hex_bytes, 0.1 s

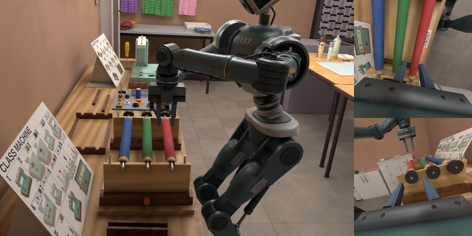R -29 509 1354, 5 0 -100, -100 0 -5, 49. L -13 417 1024, 1 100 1, 100 -1 6, 32. Base. Camera 651, 2 37 93, 100 -5 0

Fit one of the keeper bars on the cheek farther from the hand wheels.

8008008008008008008E2800800800800800800B578047577AE
